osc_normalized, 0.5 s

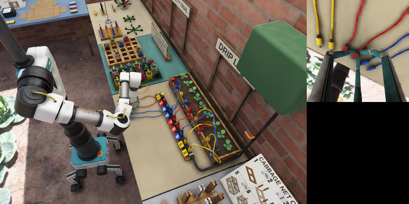R 401 100 13, -23 -5 -97, 22 -97 0, 18, tips 0 -15 200, 12 9 198, -14 8 200. Base. Camera 436 -760 1156, 10 61 -79, 98 -18 -1

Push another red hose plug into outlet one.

[0.000, 0.000, 0.000, 0.000, 0.000, 0.000, 1.00, 0.000, 0.095, -0.038, -0.111, -0.064, -0.049, 0.116, -0.063, -0.051, 0.000, 0.000, 0.000]
